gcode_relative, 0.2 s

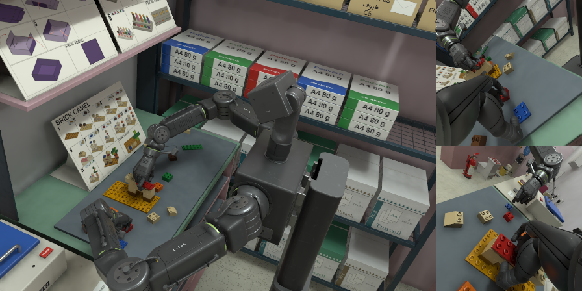R 492 -33 76, 0 0 -100, 0 100 0, 27, tips 13 12 90, 13 67 91, 5 36 61, -8 35 53, -18 34 47. L 440 199 56, 0 0 -100, 1 100 0, 26, tips 13 -13 91, 13 -66 91, 5 -36 62, -9 -34 55, -17 -33 50. Base. Camera -49 920 1024, 24 -80 -56, -92 -38 14

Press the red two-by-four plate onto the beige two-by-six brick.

T1 G91 G1 X0.2 Y-0.3 Z0.8 A0.0 B0.0 C0.0 S28.1
T1 M100 (middle) 0.0 -0.1 1.1
T1 M100 (ring) -0.6 -0.1 1.8
T2 G91 G1 X0.0 Y0.0 Z0.0 A0.0 B0.0 C0.0 S26.2
